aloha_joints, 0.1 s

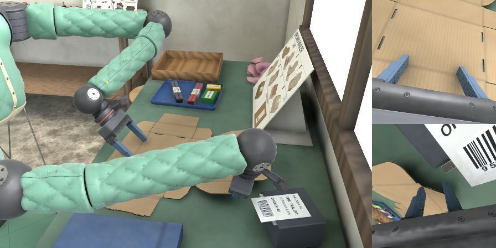R joints 74 26 -63 57 95 -92 34, 1002 -160 50, -15 46 -88, -14 -89 -44, 35. L joints 87 29 -105 129 32 -90 105, 661 -10 18, 71 -1 -71, -1 -100 0, 96. Torso joints 545. Base. Camera 1055 -878 650, -22 83 -51, 97 25 -1
[1.518, 0.504, -1.840, 2.246, 0.565, -1.569, 1.840, 0.88, 1.290, 0.451, -1.101, 0.994, 1.665, -1.614, 0.601, 0.32, 0.545, 0.000, 0.000, 0.000]

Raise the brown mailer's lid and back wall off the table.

[1.509, 0.503, -1.843, 2.233, 0.569, -1.559, 1.842, 0.88, 1.296, 0.450, -1.082, 1.011, 1.682, -1.673, 0.339, 0.32, 0.544, 0.000, 0.000, 0.000]
